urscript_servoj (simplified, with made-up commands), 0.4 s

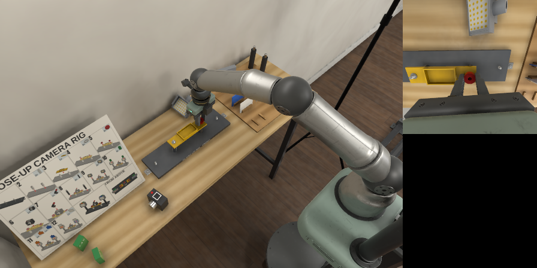R joints -31 51 -26 77 24 57 -5, 643 167 88, 0 1 -100, 8 -100 -1, 25. Torso joints 578. Base. Camera 85 679 1060, 42 -39 -82, -67 -74 1
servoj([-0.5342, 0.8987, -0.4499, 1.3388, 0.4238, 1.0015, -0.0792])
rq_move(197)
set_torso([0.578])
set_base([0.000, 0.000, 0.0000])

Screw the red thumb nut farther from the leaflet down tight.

servoj([-0.6381, 0.9480, -0.6419, 1.3414, 0.6064, 1.0466, 0.6873])
rq_move(225)
